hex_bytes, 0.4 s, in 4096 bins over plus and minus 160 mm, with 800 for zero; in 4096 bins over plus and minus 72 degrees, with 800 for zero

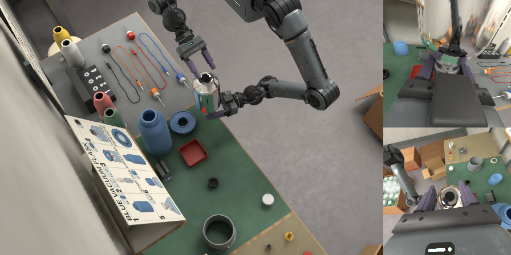R -56 1194 875, 48 57 -67, -82 0 -58, 56. L -66 1463 867, -95 0 -32, -32 3 95, 58. Camera 1627, -8 88 47, 100 9 0

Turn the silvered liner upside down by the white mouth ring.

7D87FE8148087FF7FC6778008257EF7FB7F87DF8AF
